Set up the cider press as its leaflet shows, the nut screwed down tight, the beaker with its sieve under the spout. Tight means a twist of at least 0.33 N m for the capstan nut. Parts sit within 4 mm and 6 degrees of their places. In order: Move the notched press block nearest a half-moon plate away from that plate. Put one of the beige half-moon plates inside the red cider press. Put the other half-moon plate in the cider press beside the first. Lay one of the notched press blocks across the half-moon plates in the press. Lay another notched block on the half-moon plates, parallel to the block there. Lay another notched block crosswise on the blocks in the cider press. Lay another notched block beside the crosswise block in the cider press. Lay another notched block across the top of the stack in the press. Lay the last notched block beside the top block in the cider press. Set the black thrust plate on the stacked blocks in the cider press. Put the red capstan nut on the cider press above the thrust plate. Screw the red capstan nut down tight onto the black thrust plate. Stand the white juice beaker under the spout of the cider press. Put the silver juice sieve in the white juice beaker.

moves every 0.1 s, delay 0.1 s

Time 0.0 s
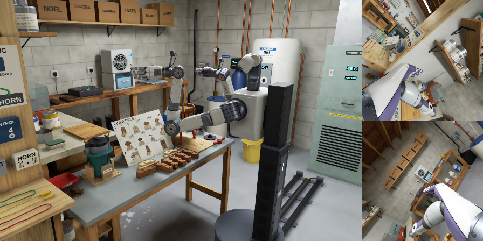C518 R530560751400496503503500600096t515488623i521606624m504606625r487607622l472604602e609634754 L446546635422500562562499578096t515512623i521394624m504394625r487393622l472396602e494630624

hold
R500499500 L500499500
R500495500e500496500 L500496500e500496500
R500491500e500491500 L500491500e500491500
R500486500e501486500 L500486500e500486500
R500483500e501483500 L500483500e500483500
R500479500e499479500 L500479500e500479500
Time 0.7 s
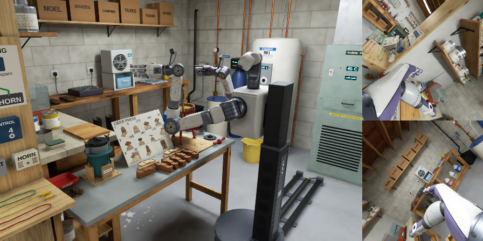C518 R530555751400496503503500600096t515488623i521606624m504606625r487607622l472604602e609628754 L446541635422500562562499578096t515512623i521394624m504394625r487393622l472396602e494624624

R500476500e498477500 L500476500e499476501
R500474500e497475500 L500474500e499474501
R500476500e499476500 L501476500e499476501
R500479500e500479500 L501478500e500478500
R500478500e500478500 L500477500e500477500
